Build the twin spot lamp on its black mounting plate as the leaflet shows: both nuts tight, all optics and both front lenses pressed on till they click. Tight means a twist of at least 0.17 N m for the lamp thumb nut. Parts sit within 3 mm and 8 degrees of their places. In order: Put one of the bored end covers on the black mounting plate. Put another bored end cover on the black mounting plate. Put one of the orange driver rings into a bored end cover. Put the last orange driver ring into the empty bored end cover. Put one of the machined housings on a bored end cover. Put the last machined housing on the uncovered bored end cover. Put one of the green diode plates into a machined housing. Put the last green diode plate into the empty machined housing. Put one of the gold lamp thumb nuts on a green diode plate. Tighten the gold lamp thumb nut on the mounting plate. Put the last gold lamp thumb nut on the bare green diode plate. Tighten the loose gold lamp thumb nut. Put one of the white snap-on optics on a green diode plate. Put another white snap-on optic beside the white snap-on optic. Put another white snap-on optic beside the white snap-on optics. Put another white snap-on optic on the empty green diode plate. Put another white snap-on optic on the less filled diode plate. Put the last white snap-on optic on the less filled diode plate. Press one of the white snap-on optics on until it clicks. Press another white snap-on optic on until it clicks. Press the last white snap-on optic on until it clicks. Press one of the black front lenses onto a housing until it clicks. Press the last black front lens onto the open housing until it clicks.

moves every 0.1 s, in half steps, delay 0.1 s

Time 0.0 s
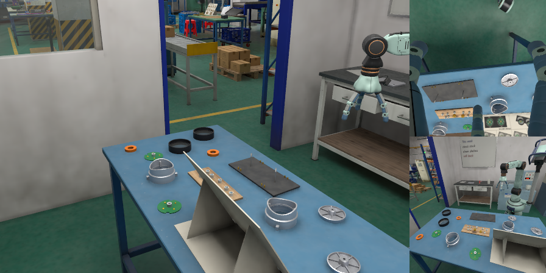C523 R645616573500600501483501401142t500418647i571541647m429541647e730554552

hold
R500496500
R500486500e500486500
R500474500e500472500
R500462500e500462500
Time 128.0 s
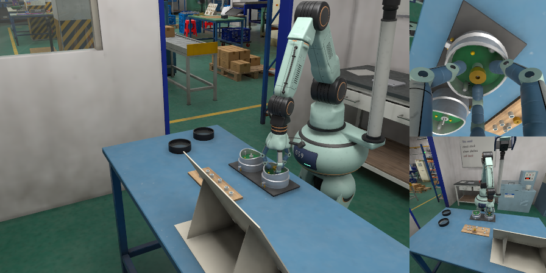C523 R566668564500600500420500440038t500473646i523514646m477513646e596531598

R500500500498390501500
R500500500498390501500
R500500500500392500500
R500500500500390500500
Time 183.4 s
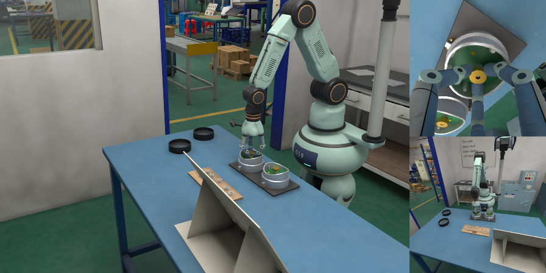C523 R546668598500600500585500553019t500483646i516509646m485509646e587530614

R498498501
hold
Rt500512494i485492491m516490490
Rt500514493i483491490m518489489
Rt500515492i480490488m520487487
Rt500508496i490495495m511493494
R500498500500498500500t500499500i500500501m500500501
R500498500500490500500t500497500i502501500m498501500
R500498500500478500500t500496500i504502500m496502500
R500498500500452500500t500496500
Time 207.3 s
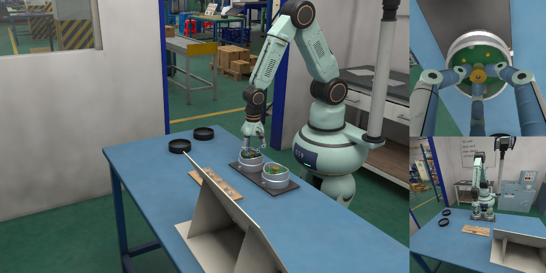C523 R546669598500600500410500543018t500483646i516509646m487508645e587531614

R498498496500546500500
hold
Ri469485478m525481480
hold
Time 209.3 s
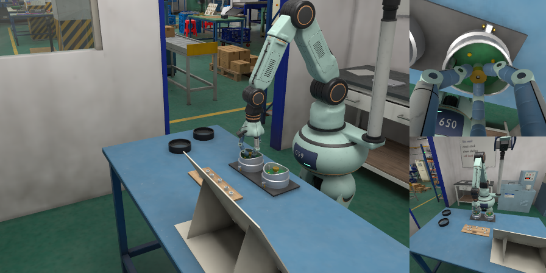C523 R546669598500600500471500596017t500484646i516508646m486509646e587531614

hold
R499498498500524500500
R499498498500548500500
R499498498500558500500t501524486i468489478m524476479
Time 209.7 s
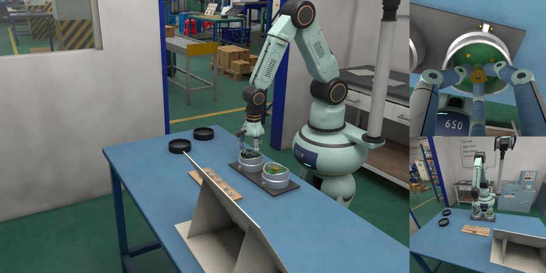C523 R546669598500600500483500598017t500484646i516508646m487509646e587531614

R499498498500554500500
R499498498500534500500t501524486i467489478m523476479
R499498498500514500500t501523486
Rt501523486
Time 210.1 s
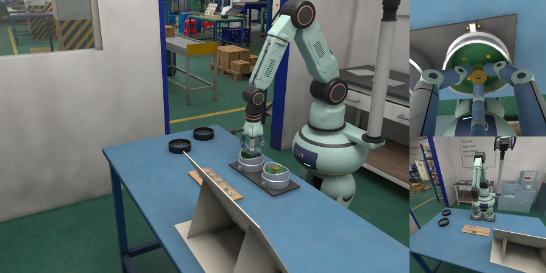C523 R546669598500600500513500599017t500484646i516508646m486509646e587531614

Rt501523486i467490478m523475478
R500498500500504500500t501523486
R500498500500524500500t501523486
R499498498500546500500t501523486
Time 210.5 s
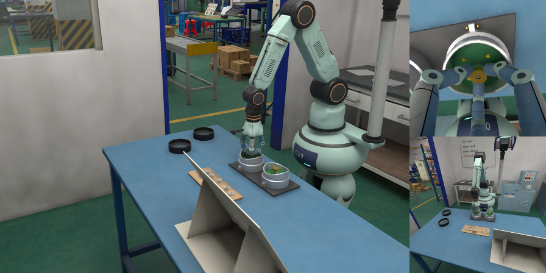C523 R546669598500600500517500599017t500484646i516508646m486509646e587531614

R499498498500556500500t501523486
R500498500500556500500t501523487
R500498500500536500500t501523487i466491478
Rt501523487i465492478
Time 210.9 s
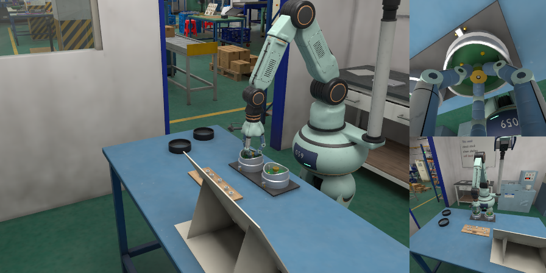C523 R546669598500600500552500586017t500484646i517507646m487510646e587531614

Rt502523487i465493478m522473478
Rt502523487i465494478
Rt502523487
Rt502523487i464494478
Rt502523487
R500496500t502523487i464495478m522472478
Rt502523487i464495477
Rt502523487m521472478
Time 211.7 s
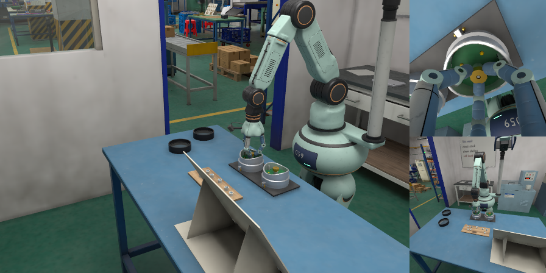C523 R546669598500600500553500585018t500484646i517507646m487510646e587531614

Rt502523487
Rt502523487i464495477
R500498500501510502500t502523487
R500498500501520502500t502523487
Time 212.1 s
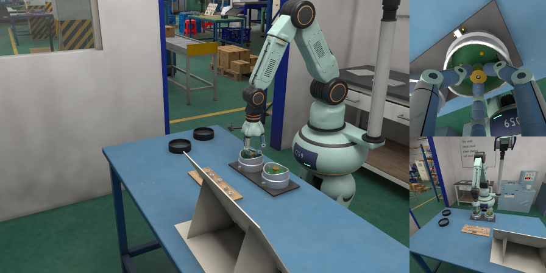C523 R546669598500600500553500585018t500484646i516508646m486509646e587531614

R501496497500526500500t502523486
R501498497500528500500t502523486
R500498500500524500500t502523486
Rt502523487
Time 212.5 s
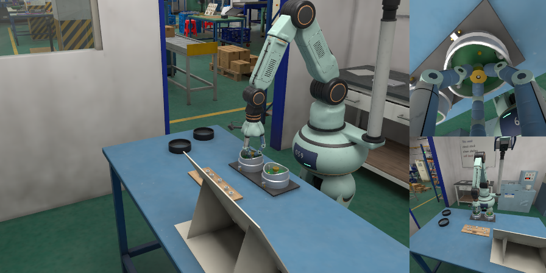C523 R546669598500600500565500576018t500484646i515509646m486509646e587531614

Rt502523486
Rt502523486m522472477
Rt502523486
R501498497500510500500t502523487
R502498499500520500500t502523487
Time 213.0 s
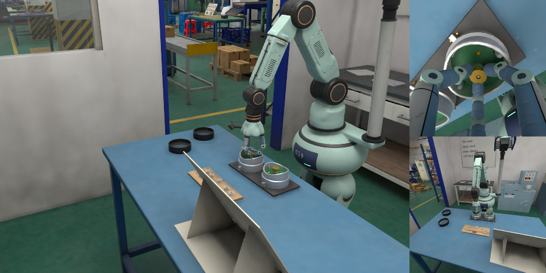C523 R546669598500600500569500573018t500484646i516509646m486509646e587531614

R503498501500528500500t502521488m525481480
R512498500501530497500t500519488i473480479m522504490
R515498498501522497500
hold
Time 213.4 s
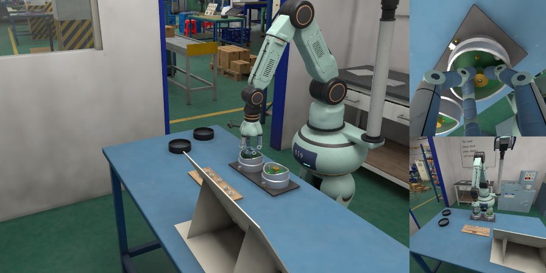C523 R544669598499600500580501561012t500489644i513511645m490489638e587531614

R513500499502504499500
hold
Rm521503489
hold
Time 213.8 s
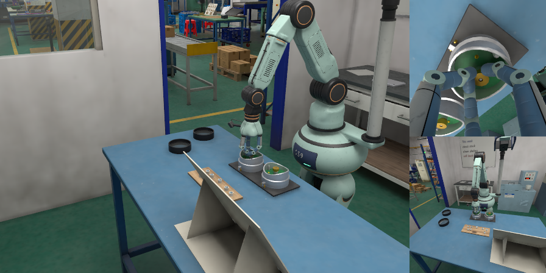C523 R545669598499600500583501556010t500489643i515506645m491490639e587531614

Rt500509495i485493491m510499494
Rt500499500i499500500m500499500
Rt500498500i502501500m498501500
Rt500497500i503502500m496503501
R509500500t500491500i506506500m488510503
Rt500488501i507509500m488516506
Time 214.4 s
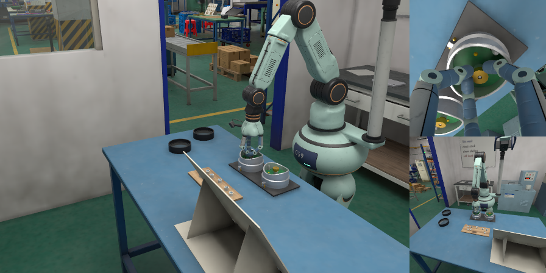C523 R546669597499600500583500556019t500484645i519506646m488489639e587531614

Rt500487501i507509500m486517506
Rt500494502i502504501m492516506
Rm498511503
Ri498499501
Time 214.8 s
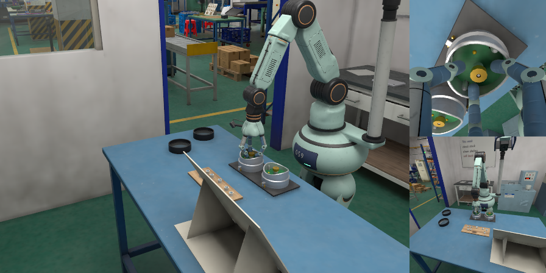C523 R546669598500600500582500557040t500472646i525515646m475508646e587530614

R500494500t500501500
R500486500
R500478500m500501500
R500476500
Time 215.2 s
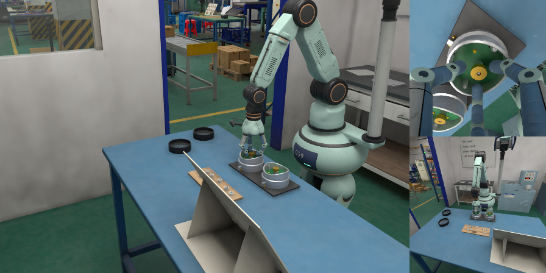C523 R546667598500600500582500557038t500473646i524514647m476513646e588530614

R500474500
R500472500
R500476500
hold
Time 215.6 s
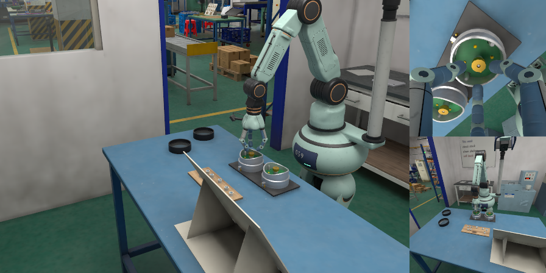C523 R546661598499600500582500557038t500473646i523514647m476514646e593527616

R500498500499500498500
hold
hold
hold
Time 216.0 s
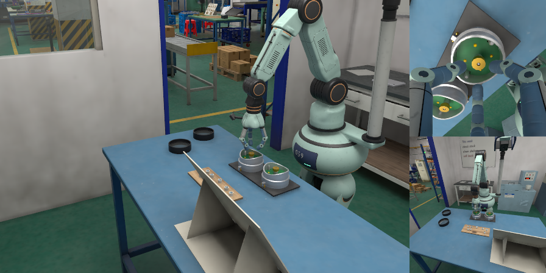C523 R546660598500600500582500557038t500473646i523514647m476514646e594526617

hold
hold
R500502500
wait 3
R500504500500460500500t500502499i496497498m503498499
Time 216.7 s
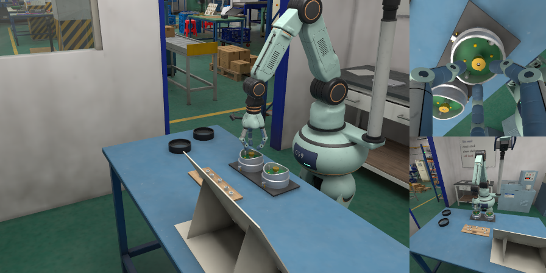C523 R546660598500600500582500557038t500473646i523514647m476514646e593526617

R500508500500420500500t500510496i487492494m512493495
R498508501498406501500t500504499i494497498m505497498
R499508503498406501500t500510496i487493494m513492494
R501508502500406500500t500499501i500500501m501500501
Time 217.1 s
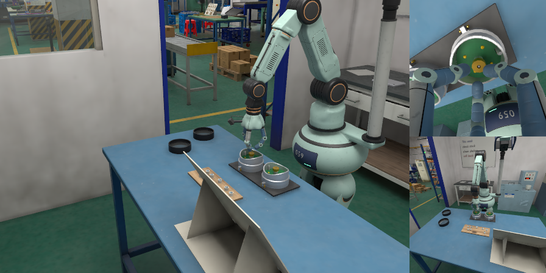C523 R546662598500600500532500595021t500479644i515509643m484509643e592527616

R500510500500408500500t500496502i507504503m494504503
R500514500500422500500
R499520503500442500500t500496502m493504503
R499526503500468500500
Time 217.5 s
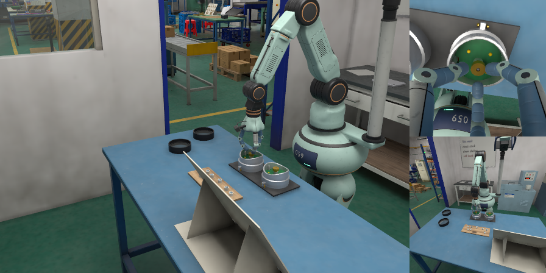C523 R546664598500600500479500598030t500476646i520511646m480512646e591528615

R500528500
R500518500
hold
R500500500
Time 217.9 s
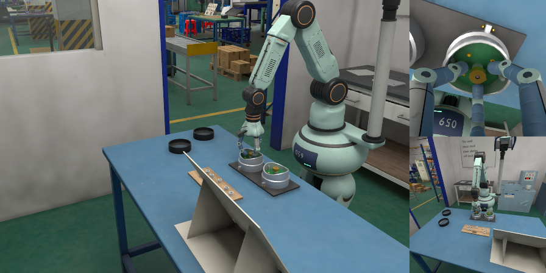C523 R546669598500600500470500595033t500475646i521512646m479512647e587531614

hold
Rt500505500i497498500m504497500
hold
Ri497498500m505497500
Rt500505500i496498500m505497500
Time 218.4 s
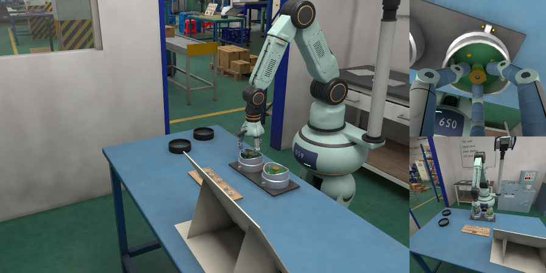C523 R546669598500600500470500595026t500480646i519511646m482510647e587531614

Rt500505500m505498500
Rt500499500i496498501m501500500
Rt500501499i500499500m502499499
Rt500511495i489493494m514492493
Rt500520490i478487486m524486485
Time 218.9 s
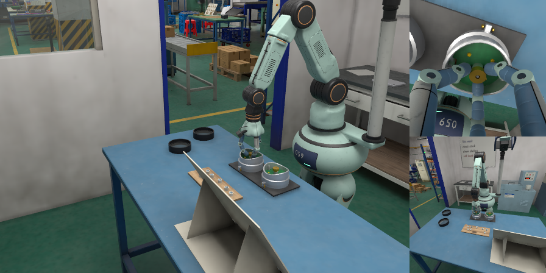C523 R546669598500600500470500595022t500480647i517510647m484510647e587531614

Rt500520490
R500500500498502501500i479489487m522486485
R500498500500510500500t500520489i476488484m524484482
R500498500500520500500t500522488i473486482m527482480
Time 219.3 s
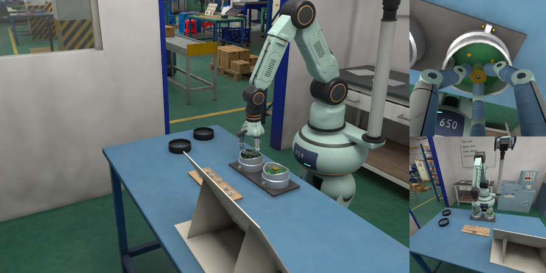C523 R546669598500600500472500596018t500483646i516508646m486509646e587531614

R497500499500526500500t500525486i470485479m529480478
R498498501500526500500i470486479
R500498500500516500500m527478477
Ri470489479m527477477
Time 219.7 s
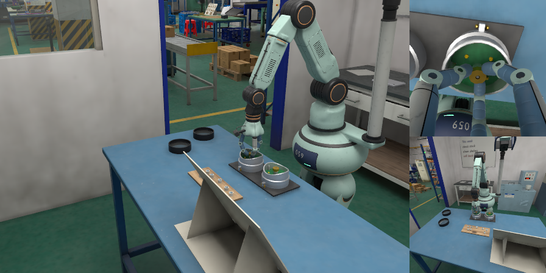C523 R546669598500600500489500599018t500483646i516505646m487511646e587531614

R500498500500502500500
hold
Ri469490479m526475477
hold
Ri468491479m526474477
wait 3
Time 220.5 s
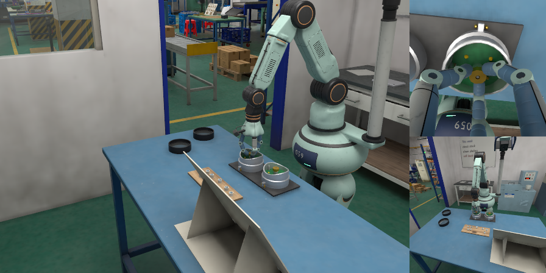C523 R546669598500600500490500599018t500483646i516507646m486509647e587531614

R500496500500512500500
R500496500500522500500
R500498500500526500500
R500498500500526500500
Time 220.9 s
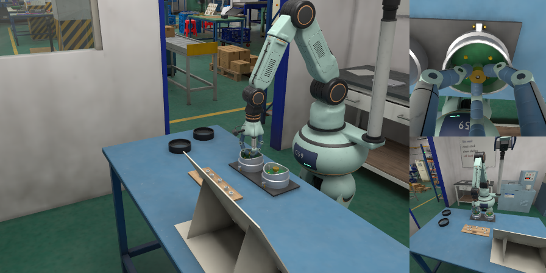C523 R546669598500600500497500600017t500483646i515509646m485507647e587531614

R500498500500518500500
hold
hold
R500498500501512502500
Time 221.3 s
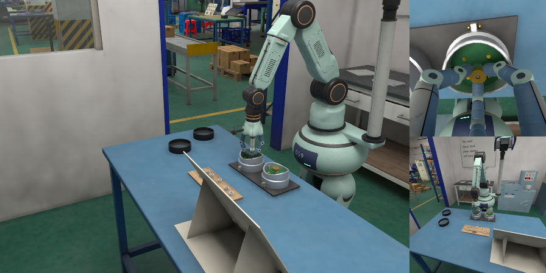C523 R546669598501600500509500600017t500483646i515507646m486509646e587531614

R500498500501524502500
R500498500500528500500i468491479
R500498500500526500500
R498498501500518500500t500524486i466493478m525475477
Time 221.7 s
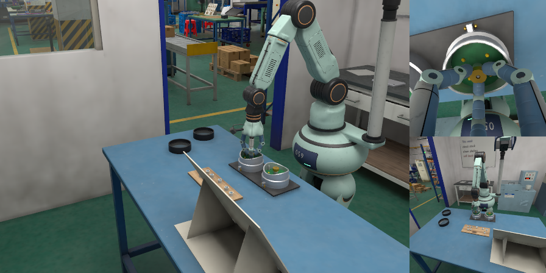C523 R546669598500600500522500598017t500483646i517506646m487510646e587531614

hold
Ri466494478m524473476
hold
Rt500518490i473492484m522480482
Rt500506497i490498496m507492496
Rt500499500i501501500m499500500
Rt500497500i502502500m497501500
Rt500496500i503503500m495502500
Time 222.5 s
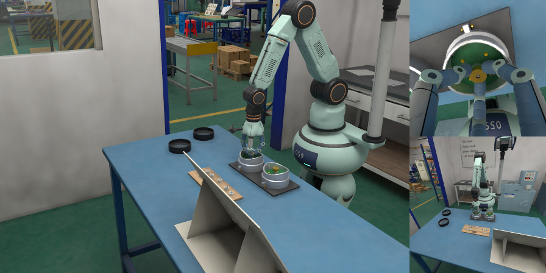C523 R546669598500600500529500596020t500482646i518505646m487512647e587531614

Rt500494499i504506500m492502499
Rt500495500i503505501m492501500
Ri501504501m495500500
Rt500499501
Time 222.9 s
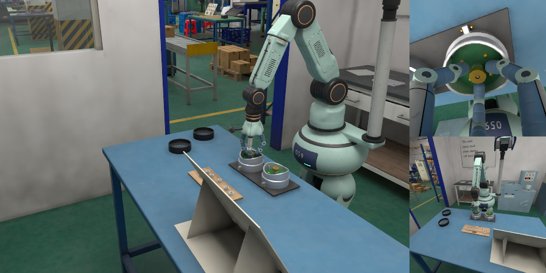C523 R546669598500600500529500596033t500476646i522510646m479514646e587530614

R500500500500498500500i500501500m500499500
R500500500500494500500
R502500499500484500500i500501500
R502500499500468500500
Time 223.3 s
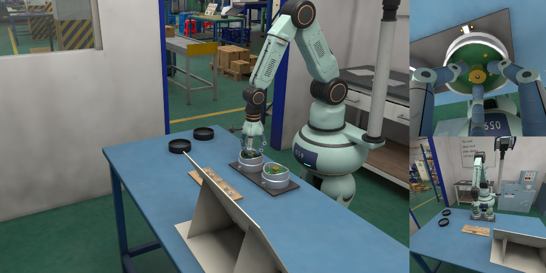C523 R546669598500600500528500596034t500475647i522512647m478513646e587530614

R500500500500436500500
R500500500500414500500
R500500500500440500500
R500500500500478500500
